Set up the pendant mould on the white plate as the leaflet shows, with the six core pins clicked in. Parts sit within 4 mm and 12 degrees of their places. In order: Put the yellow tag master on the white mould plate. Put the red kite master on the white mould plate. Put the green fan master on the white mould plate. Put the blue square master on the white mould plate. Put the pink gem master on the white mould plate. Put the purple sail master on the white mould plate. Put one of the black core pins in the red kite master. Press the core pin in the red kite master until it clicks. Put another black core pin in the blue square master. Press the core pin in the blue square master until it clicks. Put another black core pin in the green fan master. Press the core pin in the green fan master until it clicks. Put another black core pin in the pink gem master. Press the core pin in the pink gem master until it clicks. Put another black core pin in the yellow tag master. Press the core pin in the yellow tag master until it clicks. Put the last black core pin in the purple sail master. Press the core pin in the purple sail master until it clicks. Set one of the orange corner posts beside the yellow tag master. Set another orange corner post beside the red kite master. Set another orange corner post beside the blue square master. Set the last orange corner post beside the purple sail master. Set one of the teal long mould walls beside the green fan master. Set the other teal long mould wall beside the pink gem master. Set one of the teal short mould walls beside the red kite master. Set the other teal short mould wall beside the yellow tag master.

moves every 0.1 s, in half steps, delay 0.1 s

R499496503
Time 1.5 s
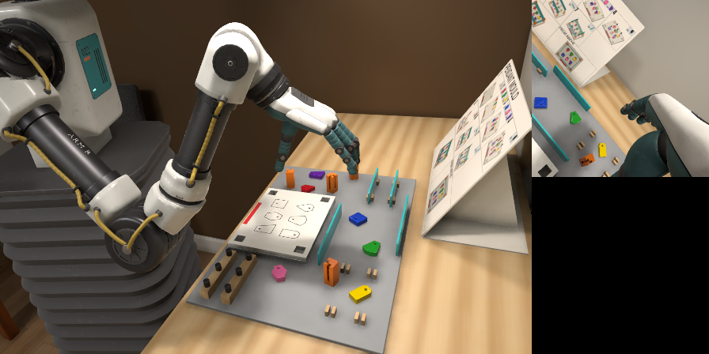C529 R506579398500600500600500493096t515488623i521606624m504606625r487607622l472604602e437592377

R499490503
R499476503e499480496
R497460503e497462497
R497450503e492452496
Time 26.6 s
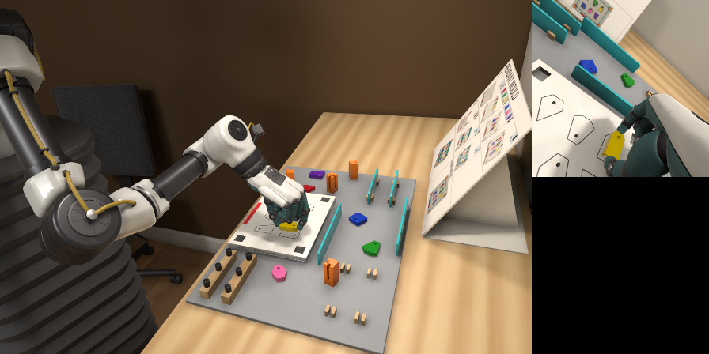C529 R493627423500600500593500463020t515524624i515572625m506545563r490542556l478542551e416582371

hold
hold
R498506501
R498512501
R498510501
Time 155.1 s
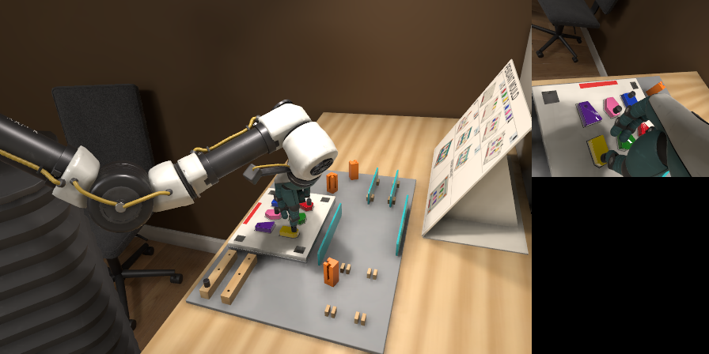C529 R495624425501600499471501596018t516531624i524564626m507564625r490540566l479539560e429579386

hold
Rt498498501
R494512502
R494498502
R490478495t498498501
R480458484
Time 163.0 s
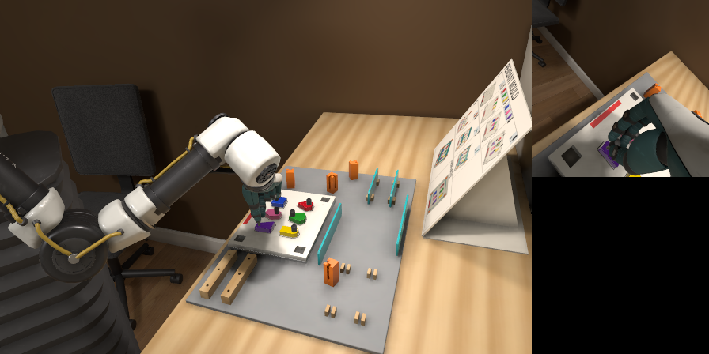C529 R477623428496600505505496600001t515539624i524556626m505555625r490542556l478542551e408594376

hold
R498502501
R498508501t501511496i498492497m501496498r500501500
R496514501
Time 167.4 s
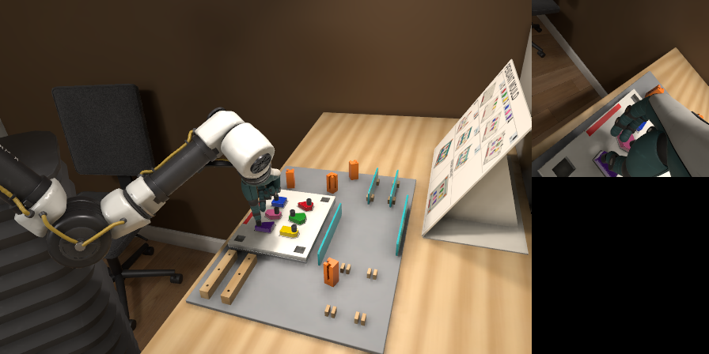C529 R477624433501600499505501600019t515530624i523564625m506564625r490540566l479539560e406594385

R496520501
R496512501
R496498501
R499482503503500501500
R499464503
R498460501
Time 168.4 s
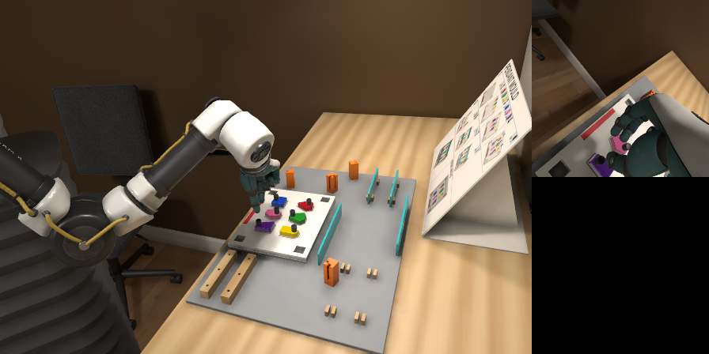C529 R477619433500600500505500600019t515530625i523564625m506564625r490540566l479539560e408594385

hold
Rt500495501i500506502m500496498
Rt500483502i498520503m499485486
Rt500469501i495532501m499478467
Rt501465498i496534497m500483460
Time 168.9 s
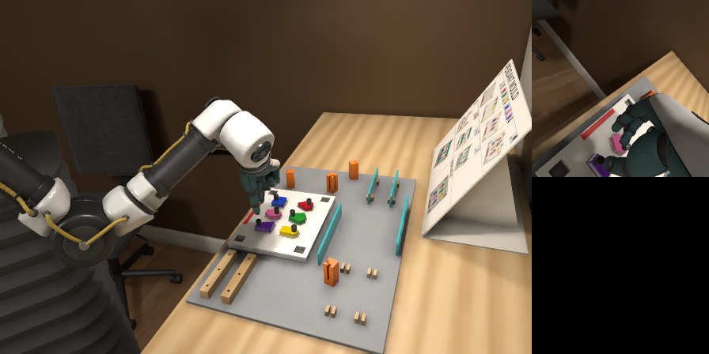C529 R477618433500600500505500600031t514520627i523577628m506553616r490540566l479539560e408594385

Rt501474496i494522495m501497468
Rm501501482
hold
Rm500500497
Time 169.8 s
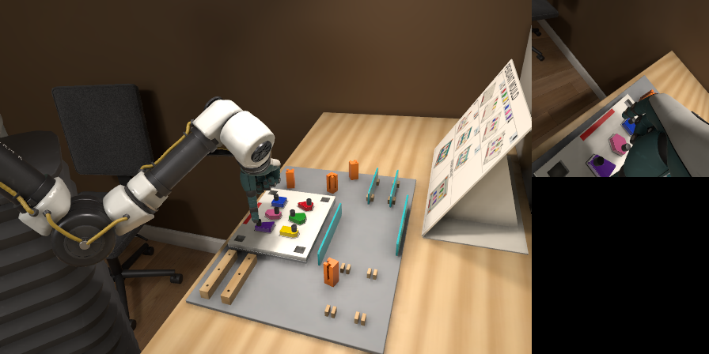C529 R478619434500600500505500600062t515494624i515598626m506544574r490540566l479539560e408594385

R538496595500506500500t500512500i500489500
R546496611500508500500t500512500i500487500
R548496619500508500500t500512500i500488500
R547496615499508498500t500511500i500488500
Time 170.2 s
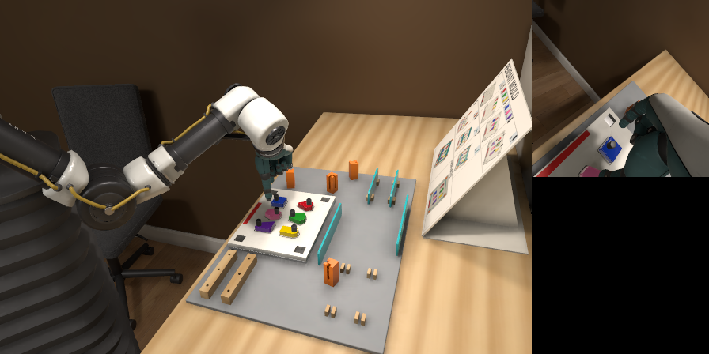C529 R486619453499600500509500600038t515509624i515581625m506543574r490540566l479539560e413587401

R543494610499506498500t500510500i500493500
R540494599501506497500t500509500i500495500
R531494580501506497500t500498500i500498500
R523496556t500502499i500493499m500500499r500500499l500501499
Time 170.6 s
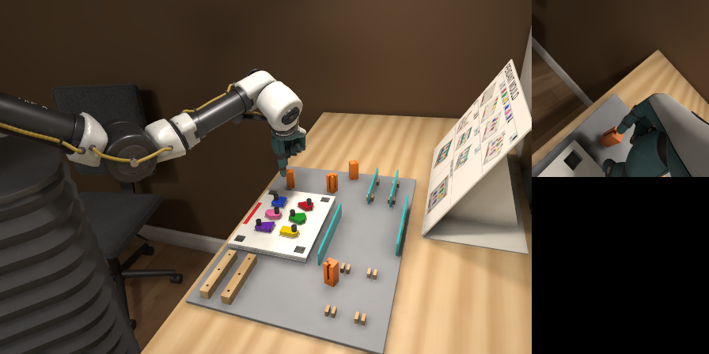C529 R494618473499600500513500599022t515521625i515572625m506543574r490540566l479539560e421573416

R510496528t500501500i500499500m500501500r499500500l500501500
Rt500507499i500496499m500500499r500500499
Rt500504500i500501500m500500501r500500501
Rt500503499i500495499m500499500r501500500
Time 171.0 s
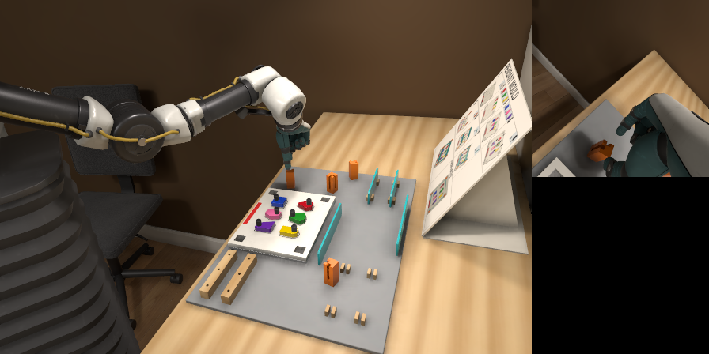C529 R497618479500600500515500599018t515523624i515569625m506544573r490540565l478540559e425565420

R498498501t500500501i500501501m500500501r500500501
R498512501t500503500i500498500r500500499
R498532501t500499501i500502501r499500500
R496542499
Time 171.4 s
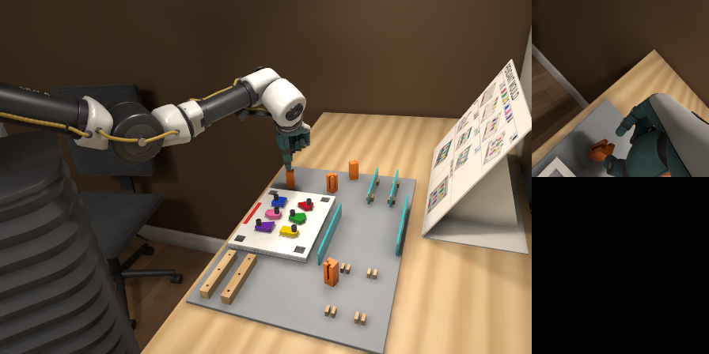C529 R497620479500600500515500599015t515526624i515568625m506543574r490540566l478540560e425565420

R497538499r500500501
R498522501
hold
R496498501
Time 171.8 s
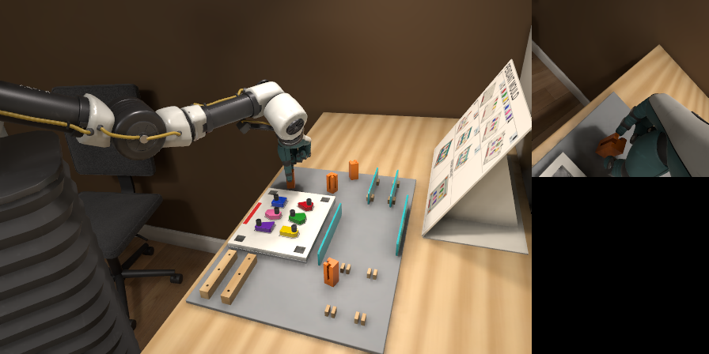C529 R497627478500600500515500599017t515524625i516569626m506543574r490540566l478540560e426564420

hold
hold
Rt500507500i500494500
hold
Rt500507500i500493500
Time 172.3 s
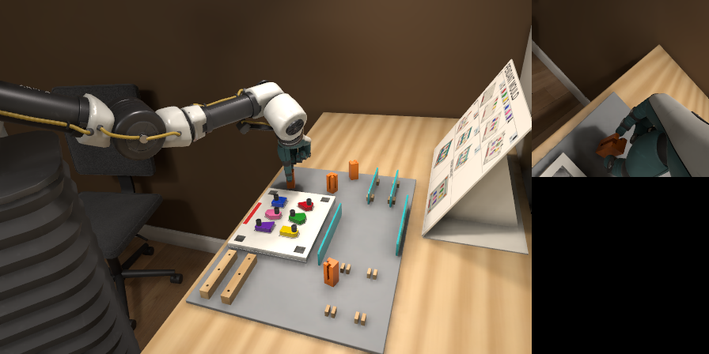C529 R497627478500600500515500599013t515527625i516567626m506543574r490540566l478540560e426564420

Rt499506500i500493500
Rt499503500i500493500
Rt500505498i500494498r500500499
Rt501510496i501490496m500500497r500500497l501500498
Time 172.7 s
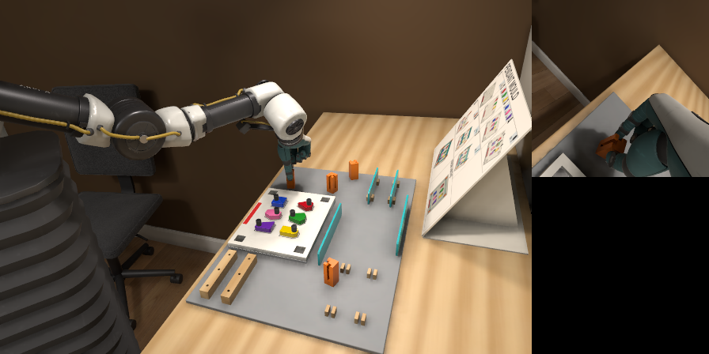C529 R497627479500600500515500599007t515531625i515562627m506543574r490540566l478540560e426564420

Rt502515495i502487495
R498486501m500500497r500500497l501500497
R496454501m500500497r500500497
R497424492m500500497r500500497l500500498
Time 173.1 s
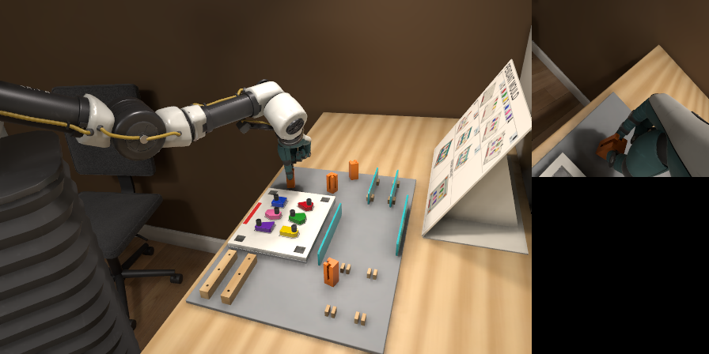C529 R497626478500600500515500599006t515532624i515561626m506544571r490540563l479540557e426564420

R496414463500504500500m500500497r500500497l500500498
R497426427500508500500
R500456392500510500500m500500497r500501497l500501498
R502482373498512501500
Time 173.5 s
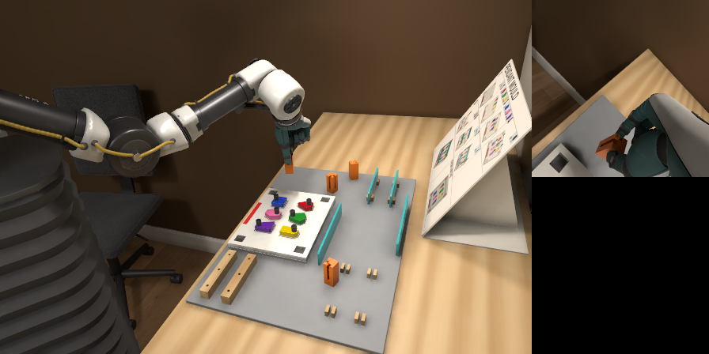C529 R497611470500600500518499598006t515532624i515561626m506544568r490540560l479540555e423571416

R500498363498514501500m500500497r500501497l500501498
R500498363500514500500
R498498363501514502500m500500497r500501498l500501498
R498496363499514503500
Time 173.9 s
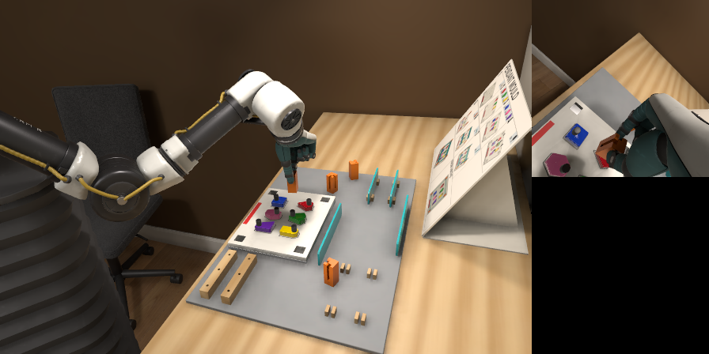C529 R498610443501600500527499596006t515532624i515561626m507544565r490541557l478541552e421582399

R498496363498514501500
R501502371500514500500m500501499r499502499
R499522391500512500500
R498542420500508500500
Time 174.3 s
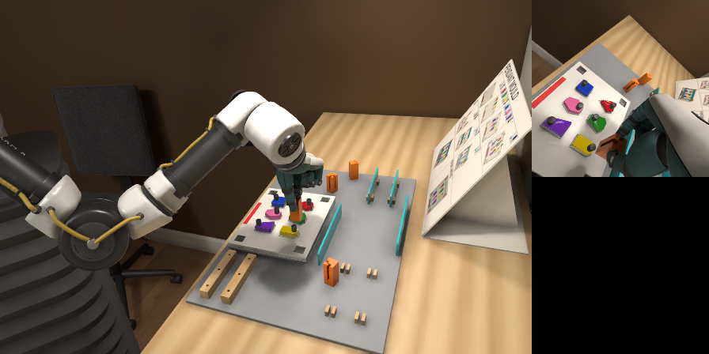C529 R498611416500600500536500593006t515532624i515561626m507545563r490543556l478542551e419587374

R497550459
R498544488
R499526503
hold
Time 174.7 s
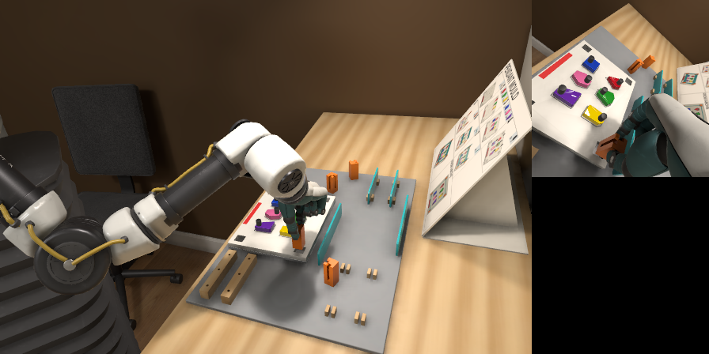C529 R498621408500600500539500592006t515532624i515561626m507545562r490543556l478542551e416588364

R498498501
hold
hold
hold
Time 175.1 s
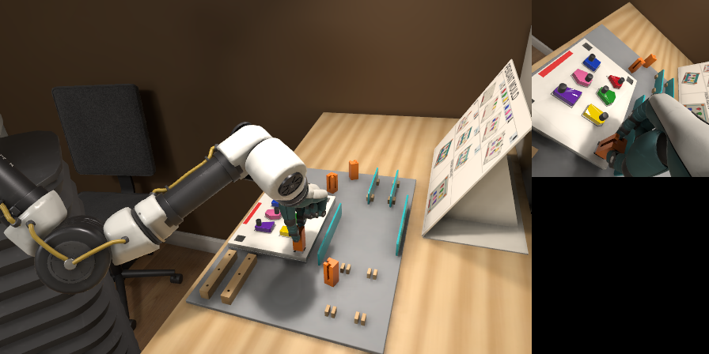C529 R498621408500600500539500592006t515532624i515561626m507545562r490543556l478542551e416588364

R496498501
R496502501502500499500
R496504501
R498504501
R498504501
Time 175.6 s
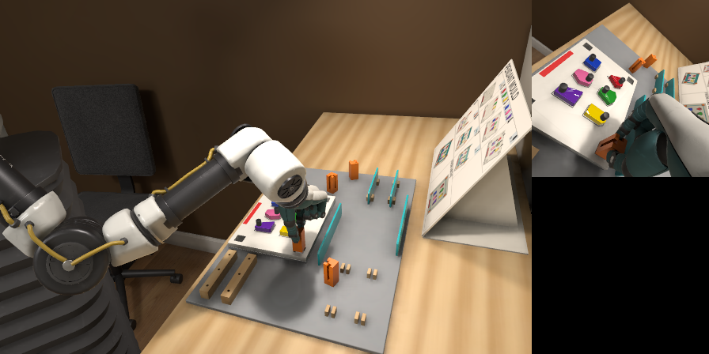C529 R498622408500600501539499592006t515532624i515561626m507545562r490543556l478542551e416589364

R498504501
R498500501499500498500
hold
R496496501
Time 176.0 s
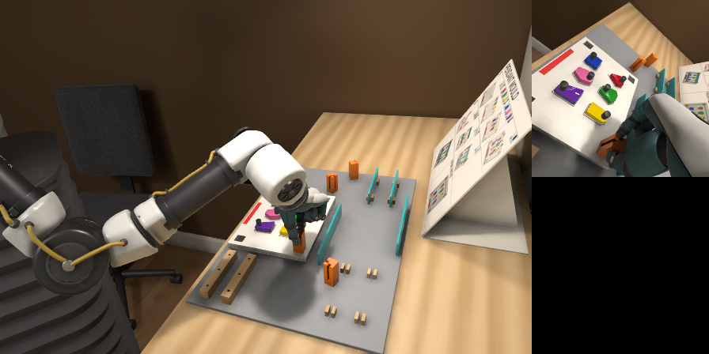C529 R498623408501600501539499592006t515532624i515561626m507545562r490543556l478542551e415589364

hold
hold
R498502501
R498506501
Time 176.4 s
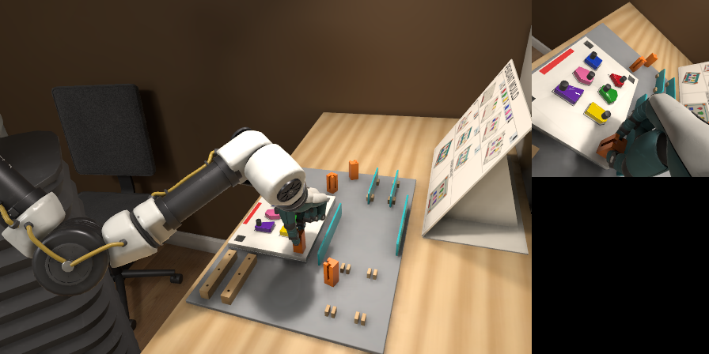C529 R498623408501600501539499592006t515532624i515561626m507545562r490543556l478542551e415589364

R498506501
R496504501
R496502501
hold
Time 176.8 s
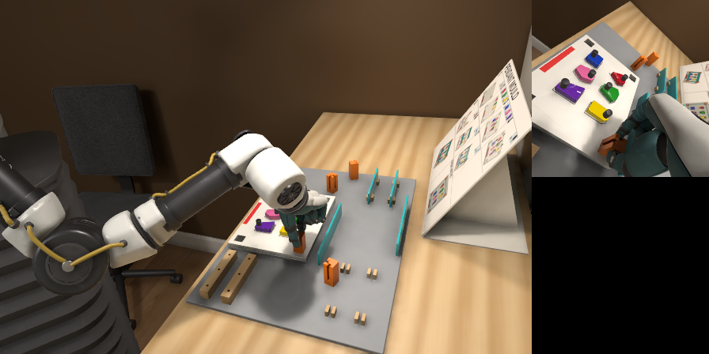C529 R498625408501600501539499592006t515532624i515561626m507545562r490543556l478542551e415589364

hold
Rt501510497i501490497
Rt500503499i500497499
Rt500499500i500501500
Rt500497500i500503500
Rt500495500i500505500
Rt500493500i500508500m500499505r500498504l501498503
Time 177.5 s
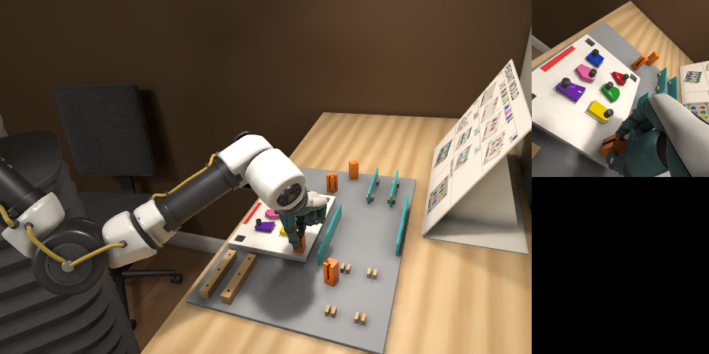C529 R498625408501600501539499592009t515530624i515563626m507545562r490543556l478542551e415589364

Rt500495500i500505500m500499504l500499502
Rt500498500m500498508r500498507l501498505
Rm500499507r500500504l500499504
Rr500500503l500499502
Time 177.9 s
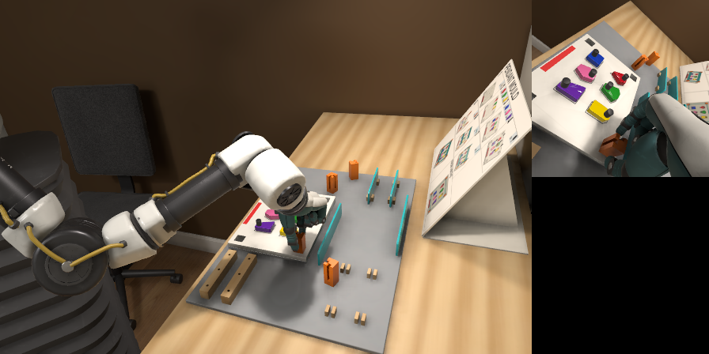C529 R498625408501600501539499592018t515524624i515570626m507543567r490541560l478540554e415589364

Rr500500502l500500502
Rm499501502r500500502
Rr500500502l501500502
Rr500500502
R498484501l501500501
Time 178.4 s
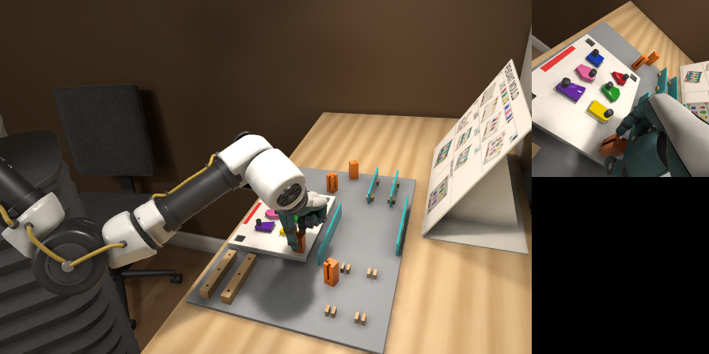C529 R498625408501600501539499592018t515524624i515570626m506543574r490541565l478539558e415589364

R500458500r500499501
R511444482500508500500l500500501
R531452454500522500500
R544472430501532502500
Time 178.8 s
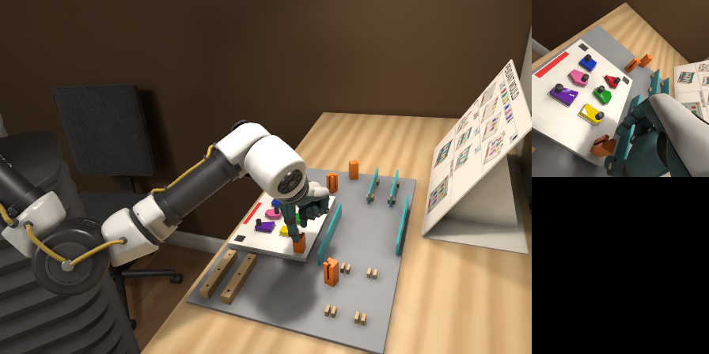C529 R499618406501600501542499591018t515524624i515570626m506544574r490540566l479539559e416588362

R550490424499536503500
R545500432498532501500
R533500449498524501500
R521498468500516500500
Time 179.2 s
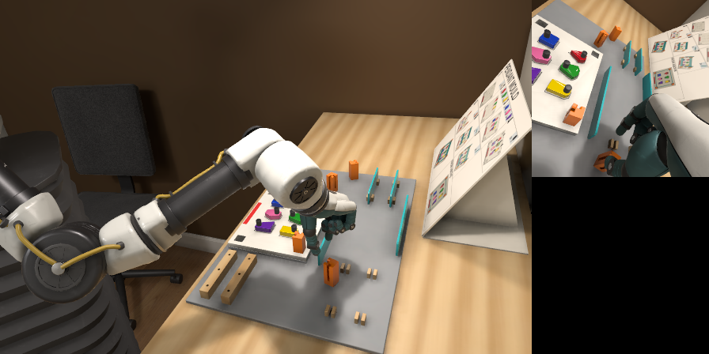C529 R509617392500600500561500579018t515524624i515570626m506544574r490540566l478539560e420583354

R508496487
hold
hold
hold
R497520499
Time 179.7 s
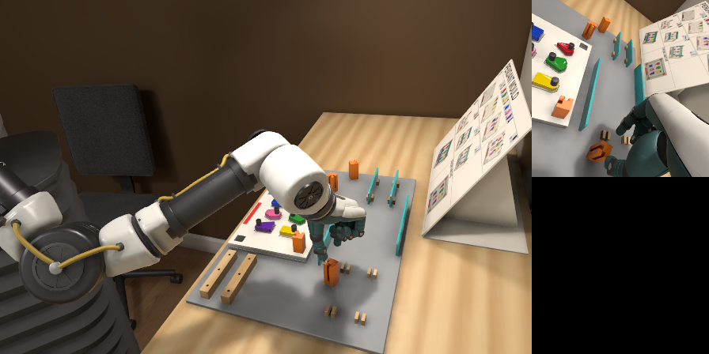C529 R511617389500600500565500576018t515524624i515570626m506544574r490540566l478539560e420582353

R497544499497498499500
R496552501
R497540503
R497522503
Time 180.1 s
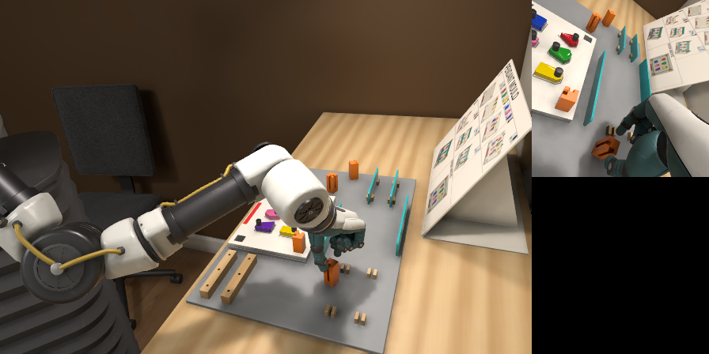C529 R511624389500600499564501577018t515524624i515570626m506544574r490540566l478539560e419583354

hold
hold
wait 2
R498496501t500505500i500494500
hold
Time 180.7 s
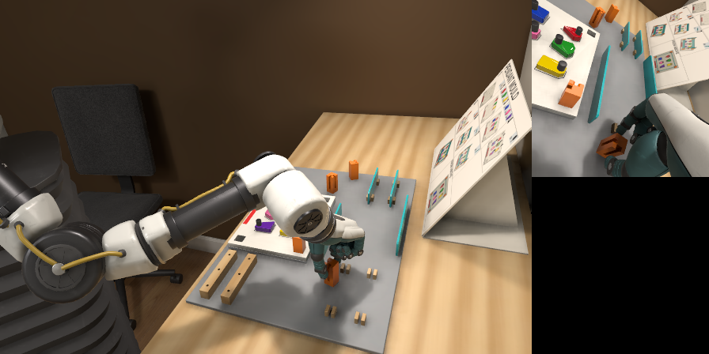C529 R511627389500600499564500577018t515524624i515570626m506544574r490540566l478539560e419584355

Rt500505500i500493500
Rt500504500i500493500
Rt500504500i500493500
Rt500499500i500497499
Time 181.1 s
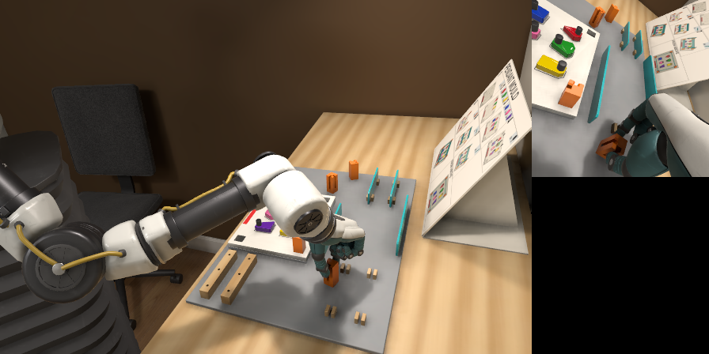C529 R511627389500600499564500577009t515530624i516563626m506544574r490540566l478539560e419584355

Rt501505498i501493497m500500499l501500499
Rt501510497i502489496m500500497r500500497l501500497
R498492501t501515496i502488496
R498466501m500500497r500500497
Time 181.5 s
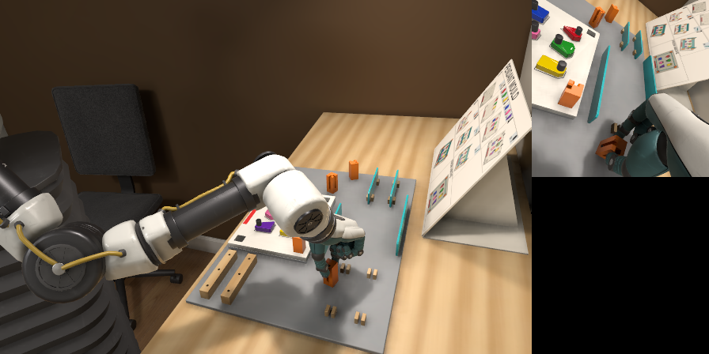C529 R511627389500600499564500577008t515529624i516560625m506544573r490540565l479539559e419584355

R497434499m500500497r500500497l501500498
R490408489m500500497l501500498
R480404473500502500500t502513496m500500497r500500497l500500498
R467436446500506500500m500500497r500500497l500500498
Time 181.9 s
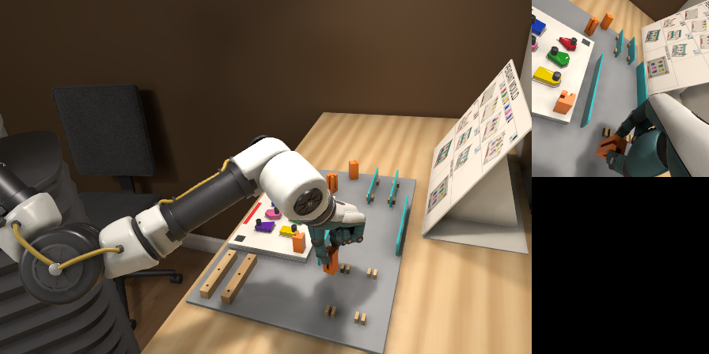C529 R511617388500600499564500577007t515530624i516560625m506544569r490540562l479539556e420582352

R457476430503508501500
R456500432503506501500i502488496m500500497r500501497l500501498
R467498452
R481496475500502500500t501512497m500500497l500501498
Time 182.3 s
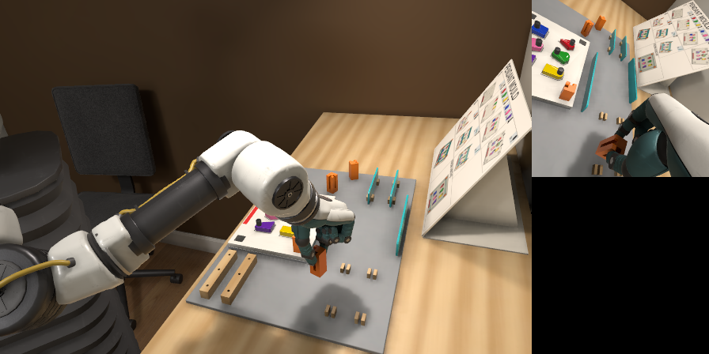C529 R504610376500600500567500574007t515531624i516560625m506544566r490540559l479540553e414575332

hold
Rm500501498r500501499l500501499
hold
hold
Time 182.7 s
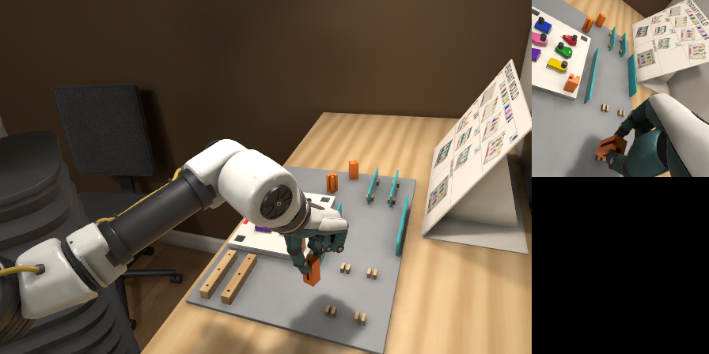C529 R502609373500600500568500573007t515530624i516560625m506545563r490541557l478541551e412571326

Rt502513496r499502499
B500500501
B504502509
B511506524
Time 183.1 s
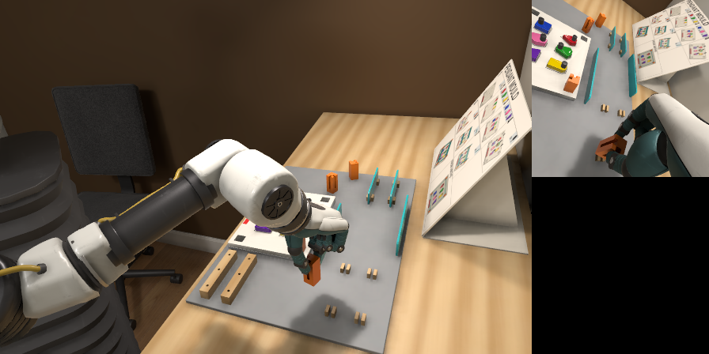C529 R502610373500600500568500573007t515531624i516560625m506545563r490543556l478541551e412571326

B518512542
B523516556
B527518564
B529518567
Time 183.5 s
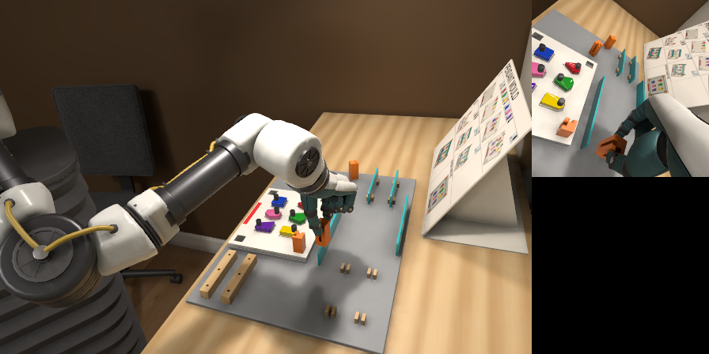C529 R510609402500600500558499582007t515531624i516560625m506545563r490543556l478541551e426572341

B528518566
B525516559
B520513547
B513508531
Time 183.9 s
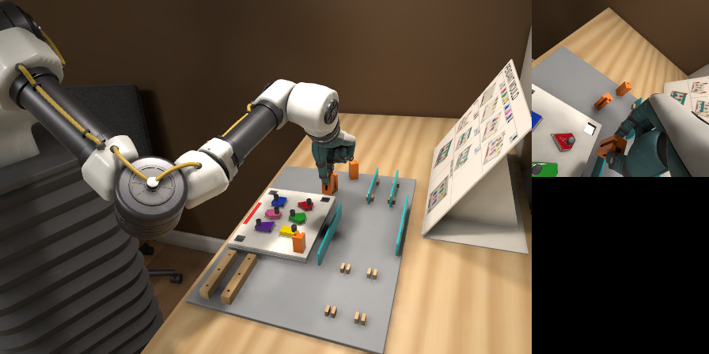C529 R517610445500600500542500591007t515531624i516560625m506545563r490543556l478541551e445571369

hold
hold
hold
hold
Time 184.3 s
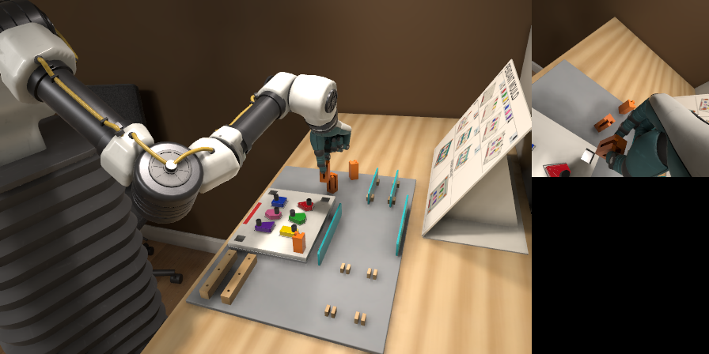C529 R517609452500600500538500592007t515531624i516560625m506545563r490543556l478541551e450570376

hold
hold
hold
hold
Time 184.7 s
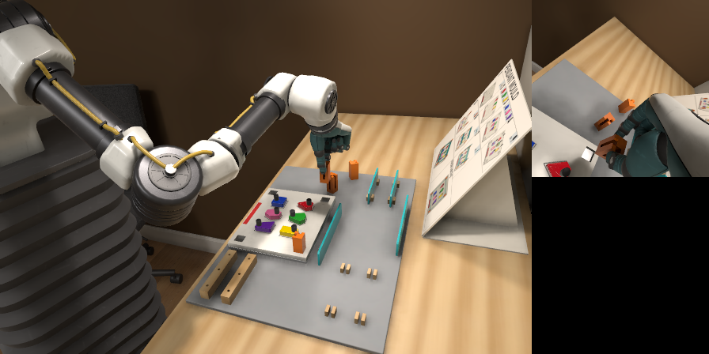C529 R517610452500600500538500592007t515531624i516560625m506545563r490543556l478541551e449571377

hold
hold
R496524501500504500500
R494550502500506500500
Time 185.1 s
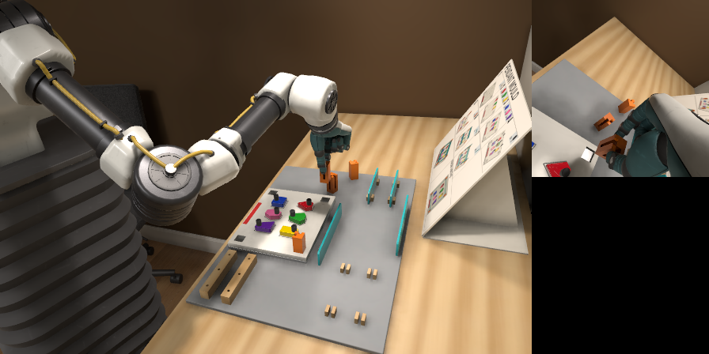C529 R517610452500600500538500592007t515531624i516560625m506545563r490543556l478541551e449571377

R494560502
R496548501
R498528501
hold
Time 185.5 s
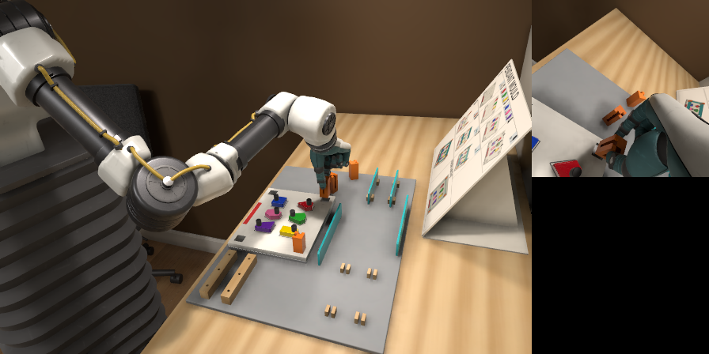C529 R516621452500600500541500591007t515531624i516560625m506545563r490543556l478541551e446577380

hold
hold
hold
R497498503497500499500
R497502505495500497500
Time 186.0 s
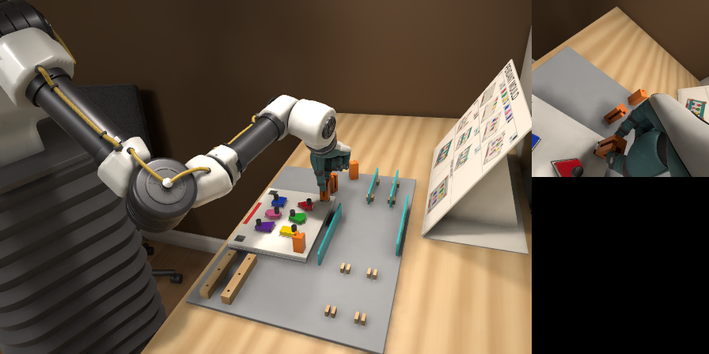C529 R516621452500600500541500591007t515531624i516560625m506545563r490543556l478541551e445577381

R497504505
R499504503
R498504501
R498504501
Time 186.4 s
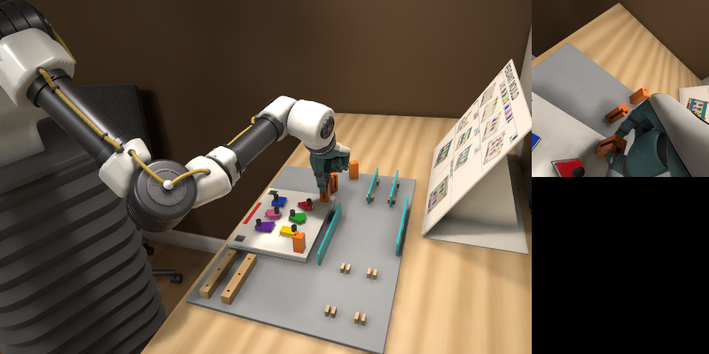C529 R516623453501600498541501591007t515531624i516560625m506545563r490543556l478541551e444579383

hold
hold
hold
R498500501
R498506501
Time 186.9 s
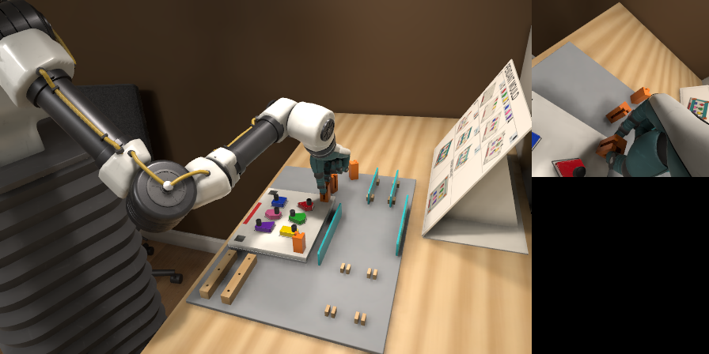C529 R516624453501600498541501591007t515531624i516560625m506545563r490543556l478541551e444579383

R498508501
R498506501
hold
hold
